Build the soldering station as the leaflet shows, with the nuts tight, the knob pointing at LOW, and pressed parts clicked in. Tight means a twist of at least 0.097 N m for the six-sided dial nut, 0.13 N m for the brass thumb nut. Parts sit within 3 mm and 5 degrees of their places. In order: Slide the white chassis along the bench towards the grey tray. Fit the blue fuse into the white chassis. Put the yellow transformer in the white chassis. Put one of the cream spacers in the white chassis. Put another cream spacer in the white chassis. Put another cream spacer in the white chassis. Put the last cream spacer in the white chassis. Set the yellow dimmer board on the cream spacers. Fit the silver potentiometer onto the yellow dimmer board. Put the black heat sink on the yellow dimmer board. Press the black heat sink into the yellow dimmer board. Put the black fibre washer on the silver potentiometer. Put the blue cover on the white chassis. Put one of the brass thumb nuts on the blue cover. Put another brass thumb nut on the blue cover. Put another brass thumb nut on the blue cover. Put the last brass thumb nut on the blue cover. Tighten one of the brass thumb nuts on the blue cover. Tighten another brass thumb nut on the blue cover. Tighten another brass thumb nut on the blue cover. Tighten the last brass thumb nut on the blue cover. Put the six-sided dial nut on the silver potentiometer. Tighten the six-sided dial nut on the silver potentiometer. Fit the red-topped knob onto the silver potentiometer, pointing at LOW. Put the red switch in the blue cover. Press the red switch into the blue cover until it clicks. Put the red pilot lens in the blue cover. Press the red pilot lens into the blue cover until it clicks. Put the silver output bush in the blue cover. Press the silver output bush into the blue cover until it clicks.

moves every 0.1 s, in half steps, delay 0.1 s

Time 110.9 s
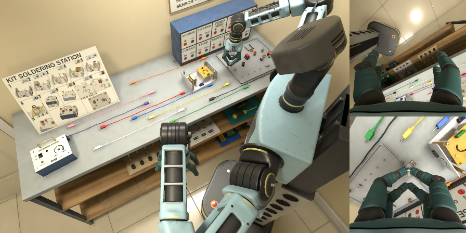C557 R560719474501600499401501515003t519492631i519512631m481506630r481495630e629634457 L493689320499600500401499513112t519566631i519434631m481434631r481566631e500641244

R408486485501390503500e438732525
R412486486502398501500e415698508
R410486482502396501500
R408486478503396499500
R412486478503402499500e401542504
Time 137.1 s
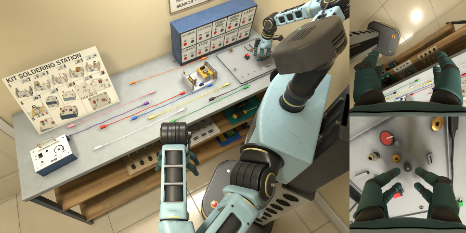C557 R608733496499600501510501401028t518478631i519522631m481522631r481478631e642630446 L493689320499600500401499513112t519566631i519434631m481434631r481566631e500641244

R497530498499502497500
R498522499
R499512497
R499504497500500500500
Rt500505500i500494500m500495500r500505500
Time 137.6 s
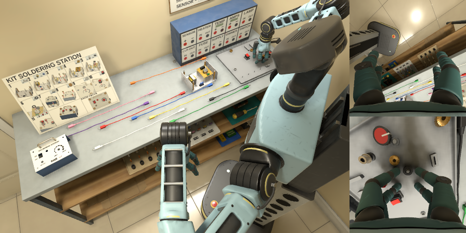C557 R607739496500600500510500400028t518478631i519522631m481522631r481478631e640633449 L493689320499600500401499513112t519566631i519434631m481434631r481566631e500641244

hold
Rt500505500i500494500m500495500
Rt500505500i500494499m500495500r500505500
Rt500505500i500494499m500495500
Rt500499500i500498499m500495500r500504500
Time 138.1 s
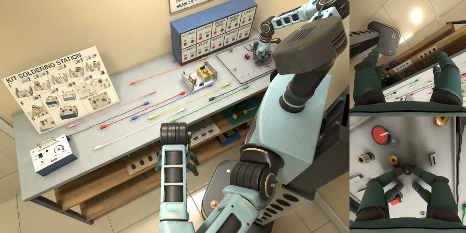C557 R607739496500600500510500400018t518484631i519518632m481517631r481483631e640633449 L493689319499600500401499513112t519566631i519434631m481434631r481566631e500641244

Rm500495500r500504500 L501500498
Rm500495500r500504500
Ri500499500m500495500r500504500
Rm500495500r500504500
Rm500495500r500504500
